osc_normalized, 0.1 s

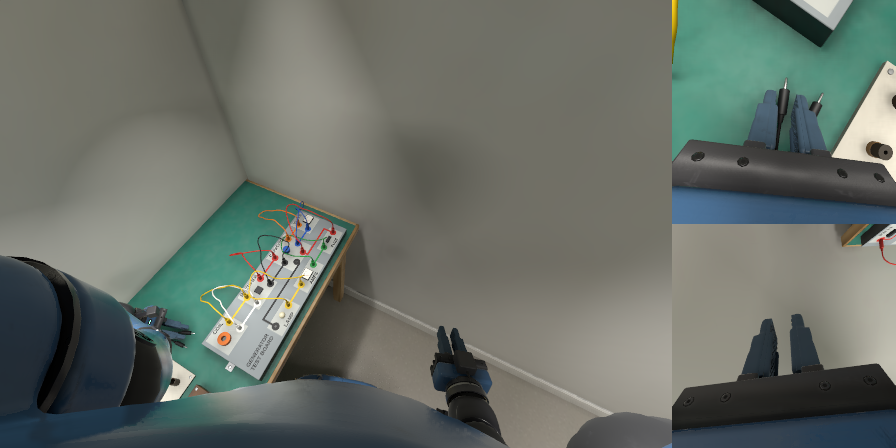R 283 -215 274, 87 0 -49, 0 100 0, 18. L 232 528 21, 7 -59 -80, -99 -11 0, 19. Base. Camera 101 12 919, 57 9 -82, 16 -99 0

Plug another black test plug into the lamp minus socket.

[0.000, 0.000, 0.000, 0.000, 0.000, 0.000, 0.61, 0.000, -0.004, -0.006, 0.000, 0.000, 0.000, 0.60, 0.000, 0.000, 0.000]
